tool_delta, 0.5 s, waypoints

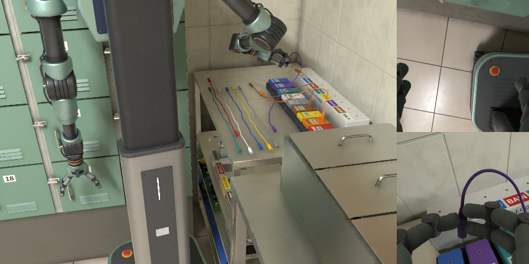R 376 601 1687, 95 32 -2, -7 14 -99, 4, tips 0 -12 129, 12 8 130, -12 10 131. L -523 1033 1379, -8 99 13, 95 3 30, 126, tips 0 75 145, 12 -74 147, -12 -74 147. Base. Camera 1641, -1 49 87, 100 3 0

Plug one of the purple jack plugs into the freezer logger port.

R457518527524526479496t500508495i500494497m500493496 L500500500500500500500 B500500500
